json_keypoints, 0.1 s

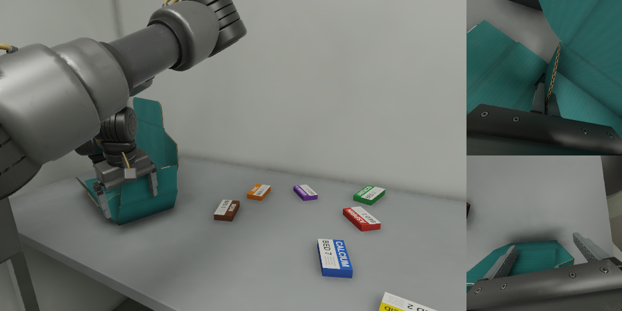R 425 -84 89, 22 17 -96, -90 40 -14, 110. L 631 131 18, 53 -3 -85, -5 -100 0, 2. Base. Camera -77 -608 403, 86 42 -29, 43 -90 -4
{"right": {"points": [398.5, -104.1, 204.7, 484.0, -110.4, 98.5, 366.4, -58.2, 80.2]}, "left": {"points": [566.9, 134.2, 119.7, 630.3, 119.9, 18.2, 631.4, 142.1, 18.2]}, "base": [0.0, 0.0, 0.000]}

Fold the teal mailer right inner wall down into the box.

{"right": {"points": [401.8, -103.2, 203.6, 487.1, -109.3, 97.2, 369.3, -57.3, 79.3]}, "left": {"points": [568.5, 133.0, 110.2, 629.8, 120.6, 7.3, 630.7, 140.6, 7.3]}}
